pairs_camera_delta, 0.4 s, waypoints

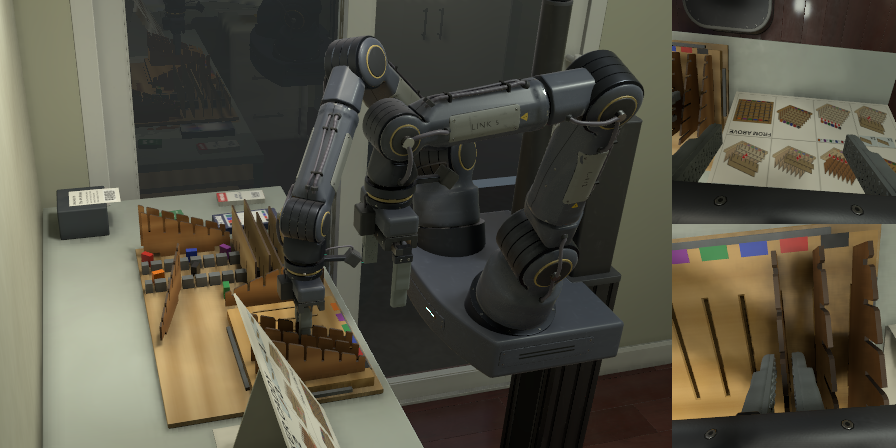R -59 190 1558, -3 88 47, 28 46 -84, 14. L 68 73 1232, -3 88 47, 29 46 -84, 110. Base. Camera 987, 4 -88 -47

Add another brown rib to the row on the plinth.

R: position x=+0 y=-6 z=-4 rotation rx=-0.1 ry=+0.0 rz=+0.2 | L: position x=+0 y=+0 z=+0 | base forward=+0 left=+0 turn_left=+0.0
